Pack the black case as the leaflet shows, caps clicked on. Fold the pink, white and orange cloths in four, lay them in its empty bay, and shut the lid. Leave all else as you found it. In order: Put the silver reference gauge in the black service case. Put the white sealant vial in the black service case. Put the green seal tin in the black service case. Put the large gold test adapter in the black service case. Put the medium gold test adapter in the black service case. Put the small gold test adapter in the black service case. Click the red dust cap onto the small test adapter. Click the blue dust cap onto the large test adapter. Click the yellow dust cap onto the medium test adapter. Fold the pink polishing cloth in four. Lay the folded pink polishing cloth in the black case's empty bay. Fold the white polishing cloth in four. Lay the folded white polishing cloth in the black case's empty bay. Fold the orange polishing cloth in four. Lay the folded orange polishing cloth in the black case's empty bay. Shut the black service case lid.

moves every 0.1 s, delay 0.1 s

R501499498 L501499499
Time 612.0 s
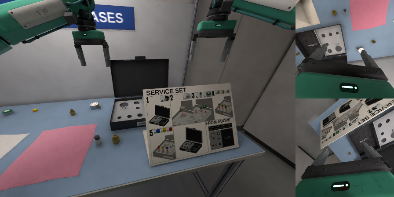C527 R559512360500600500401500516110e600498286 L440518367500600499401500517110e386505303 E509527

E510502
E534506
L500499498 E568511
E599516
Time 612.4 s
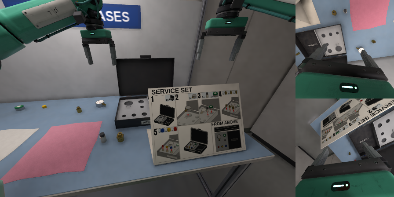C528 R575512352500600500404500528110e606498274 L458518373500600499404500529110e396504316 E517528

E619519
R500500499 E622520
E608518
E578513
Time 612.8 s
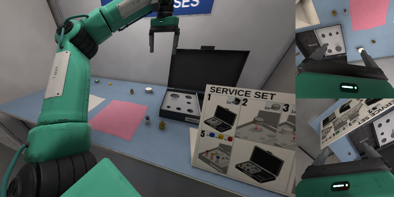C533 R625510300500600500430500571110e615496216 L534516376500600499430500572110e452503356 E546533

hold
hold
hold
hold
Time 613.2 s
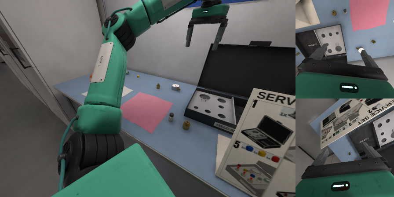C534 R634510280500600500441500581110e612496200 L555516369500600499442500581110e472502361 E554534

hold
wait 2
E493505
E471522
E439546
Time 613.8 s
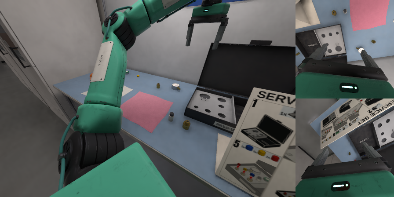C536 R633509285500600500438500579110e613495204 L550515371500600499439500579110e467501361 E552536

E410568
E395579
E399576
E424557
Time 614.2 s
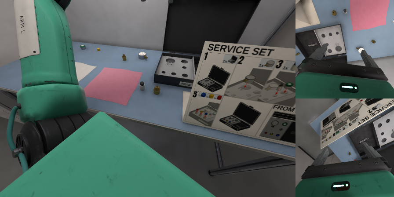C554 R599503338500600500412500547110e613489255 L489509383500600499412500548110e417495341 E529554

hold
hold
hold
hold
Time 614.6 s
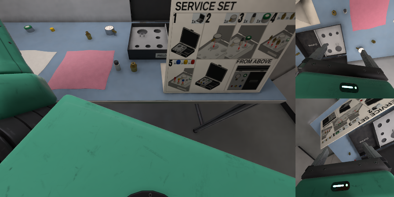C560 R582501353500600500406500534110e609487273 L467507382500600499406500535110e402494329 E520560

hold
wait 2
B501500503
B506501515
R500499499 B512502531
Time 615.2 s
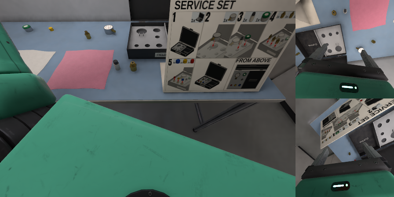C560 R582501353500600500406500533110e608487276 L467507382500600499406500535110e401494329 E520560

B518503546
B522504557
B524505563
B525505565
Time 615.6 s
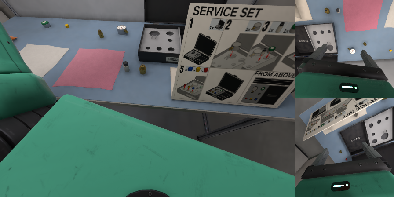C560 R582501354500600500406500533110e607487278 L467508382500600499406500534110e399494328 E520560

B523505561
B520504552
B515503539
B508501522
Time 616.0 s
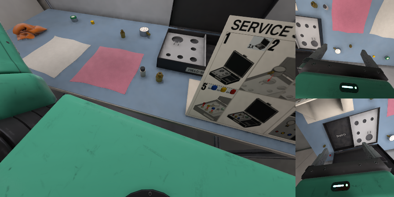C560 R582501353500600500406500533110e609487273 L467508382500600499406501535110e402494328 E520560

hold
hold
hold
hold
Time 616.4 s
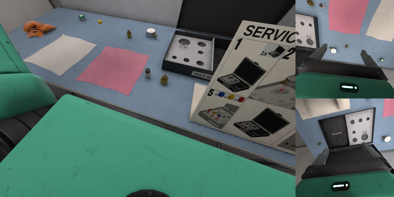C560 R582501353500600500406500533110e609487273 L467507381500600499406500535110e402494329 E520560

hold
hold
hold
hold
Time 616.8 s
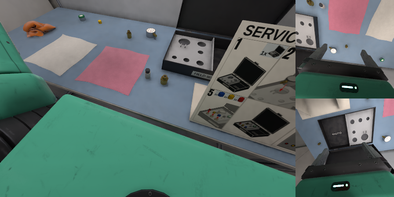C560 R582501353500600500406500533110e609487274 L467507382500600499406501535110e402494329 E520560

L500500499
R500497499e499498503 Le501499502
R500494499e499495503 Le499497502
R500491498e499493503 Le498496503
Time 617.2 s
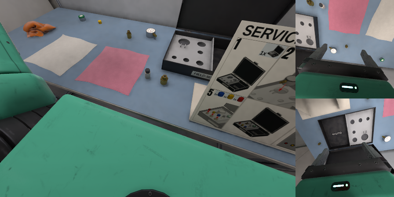C560 R582501353500600500406500533110e608487274 L467508382500600499406500535110e401494329 E520560

R501489498e499492503 Le498495503
R501487499e499489503 Le497493503
R500486499e499487502 Le496492503
R500484498e499485502 Le496491503
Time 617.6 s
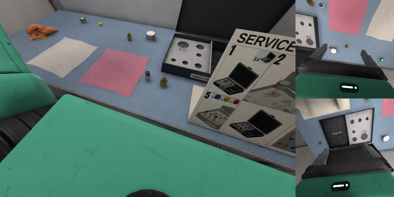C560 R582501353500600500406500533110e608487274 L467513382500600499406500535110e399496329 E520560

R500482498e499484502 Le495491503
R500481498e499483503 Le495490504
R500480498e499482503 L501500498e495489503
R501479499e498481503 Le495488503
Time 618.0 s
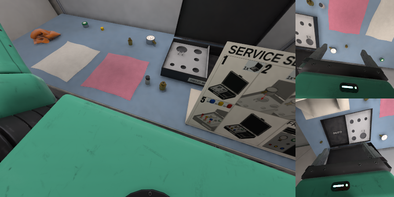C560 R582501353500600500406500533110e608487274 L466520382500600499406500534110e397499330 E520560

R501478499e498480503 Le496488504
R500478498e498480503 Le496488504
R500478498e498480503 L500499499e496488503
R500477498e498480503 Le496488503
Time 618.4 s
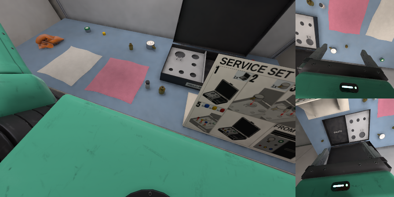C560 R582501353500600500406500533110e608486274 L467531382500600499406500534110e393502331 E520560

R501477498e498480503 Le497488504
R501479498e498481503 Le497488504
R500480498e499482503 Le497488503
R500481499e499482503 Le498488503
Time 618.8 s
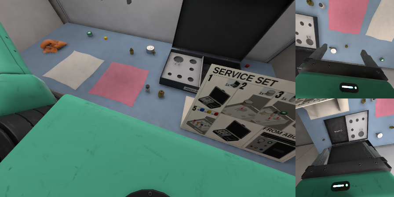C560 R582500353500600500406500533110e608486274 L467539382500600499406500534110e391506331 E520560

R501482499e500482502 Le498488503
R501483498e501483502 Le498488503
R501485498e500486502 L500498498e499490503
R500487498e499489503 Le500492503
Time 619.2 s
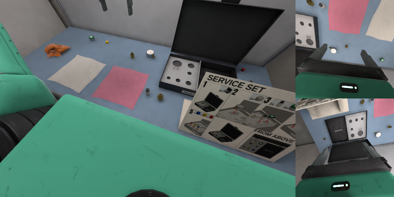C560 R582501353500600500406500533110e609487273 L466548382500600499406500534110e389509332 E520560

R500489498e498491503 Le501494503
R501491498e498493503 L501498499e501495503
R501493498e498495503 Le502496502
Re498498503
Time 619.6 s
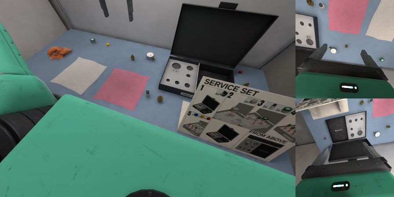C560 R582501353500600500406500533110e609487273 L467552382500600499406500534110e388511332 E520560

hold
hold
hold
E504489
E511465
